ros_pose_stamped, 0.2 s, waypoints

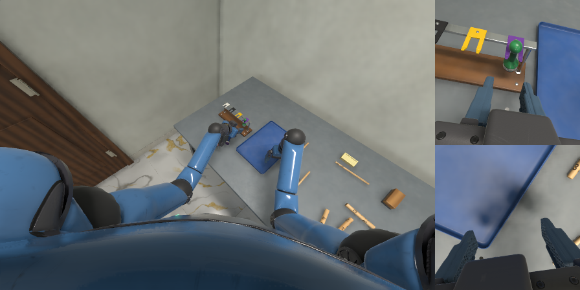R 475 -250 849, 0 0 -100, 0 -100 0, 94. L 659 -36 861, 61 -51 -61, -64 -77 0, 40. Camera 97 10 1576, 51 7 -86, 14 -99 0
right_pose: {position: {x: 0.4752, y: -0.2503, z: 0.8490}, orientation: {x: 1.000, y: 0.000, z: 0.000, w: 0.000}}
right_gripper: {position: 0.0940}
left_pose: {position: {x: 0.6587, y: -0.0361, z: 0.8609}, orientation: {x: 0.844, y: -0.302, z: 0.416, w: 0.151}}
left_gripper: {position: 0.0400}

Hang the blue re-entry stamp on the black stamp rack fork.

right_pose: {position: {x: 0.4757, y: -0.2507, z: 0.8487}, orientation: {x: 1.000, y: 0.000, z: 0.000, w: 0.000}}
left_pose: {position: {x: 0.6468, y: -0.0260, z: 0.8609}, orientation: {x: 0.881, y: -0.286, z: 0.359, w: 0.116}}
left_gripper: {position: 0.0360}
